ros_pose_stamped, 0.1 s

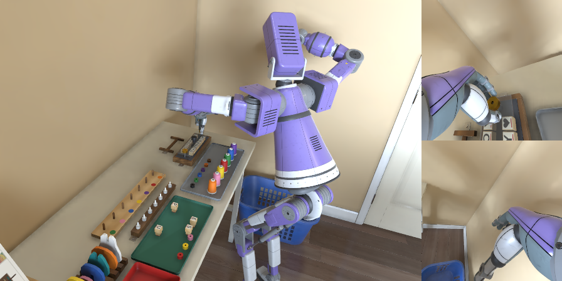R 452 -355 391, 0 0 -100, 100 0 0, 96, tips 15 -12 123, 21 106 124, 4 106 125, -13 107 122. L 517 103 68, -1 0 -100, -84 55 1, 32, tips 15 -23 124, 24 -70 125, 7 -70 125, -10 -40 66. Base. Camera -760 1061 893, 68 -55 -48, -59 -80 8
right_pose: {position: {x: 0.4518, y: -0.3550, z: 0.3908}, orientation: {x: -0.706, y: -0.708, z: 0.000, w: 0.000}}
right_gripper: {position: 0.0960}
right_thumb: {thumb_x: 0.0149, thumb_y: -0.0120, thumb_z: 0.1231}
right_index: {index_x: 0.0211, index_y: 0.1057, index_z: 0.1242}
right_middle: {middle_x: 0.0040, middle_y: 0.1063, middle_z: 0.1253}
right_ring: {ring_x: -0.0125, ring_y: 0.1067, ring_z: 0.1216}
left_pose: {position: {x: 0.5170, y: 0.1035, z: 0.0681}, orientation: {x: 0.476, y: -0.880, z: -0.004, w: 0.003}}
left_gripper: {position: 0.0321}
left_thumb: {thumb_x: 0.0147, thumb_y: -0.0228, thumb_z: 0.1244}
left_index: {index_x: 0.0238, index_y: -0.0699, index_z: 0.1253}
left_middle: {middle_x: 0.0066, middle_y: -0.0699, middle_z: 0.1252}
left_ring: {ring_x: -0.0098, ring_y: -0.0399, ring_z: 0.0658}
base: {forward: 0.0000, left: 0.0000, turn_left: 0.000}

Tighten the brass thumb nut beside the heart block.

right_pose: {position: {x: 0.4518, y: -0.3552, z: 0.3912}, orientation: {x: -0.706, y: -0.708, z: -0.001, w: 0.000}}
left_pose: {position: {x: 0.5180, y: 0.1023, z: 0.0692}, orientation: {x: 0.651, y: -0.759, z: -0.003, w: -0.001}}
left_gripper: {position: 0.0319}
left_thumb: {thumb_x: 0.0149, thumb_y: -0.0226, thumb_z: 0.1244}
left_middle: {middle_x: 0.0066, middle_y: -0.0700, middle_z: 0.1252}
left_ring: {ring_x: -0.0098, ring_y: -0.0400, ring_z: 0.0656}
base: {forward: 0.0000, left: -0.0001, turn_left: 0.000}
